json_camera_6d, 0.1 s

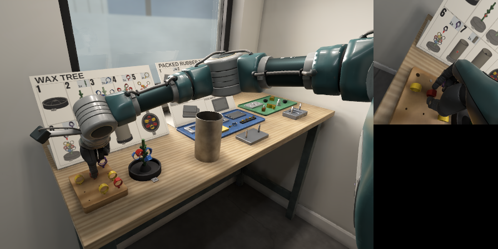R -258 125 601, -4 91 42, -50 -38 78, 8, tips 15 30 124, 15 63 125, 7 44 74, -10 40 66, -22 39 60. Camera 414, 2 -91 -41
{"arm": {"position": [-0.258, 0.125, 0.601], "rotation": [-0.866, 0.180, -0.466, -0.498, -0.380, 0.779], "gripper": 0.008, "thumb": [0.015, 0.030, 0.124], "index": [0.015, 0.063, 0.125], "middle": [0.007, 0.044, 0.074], "ring": [-0.010, 0.040, 0.066], "little": [-0.022, 0.039, 0.060]}}

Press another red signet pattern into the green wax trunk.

{"arm": {"position": [-0.258, 0.130, 0.603], "rotation": [-0.862, 0.183, -0.473, -0.506, -0.377, 0.776], "gripper": 0.008, "thumb": [0.015, 0.030, 0.124], "index": [0.015, 0.063, 0.125], "middle": [0.006, 0.044, 0.075], "ring": [-0.010, 0.040, 0.066], "little": [-0.021, 0.039, 0.060]}}
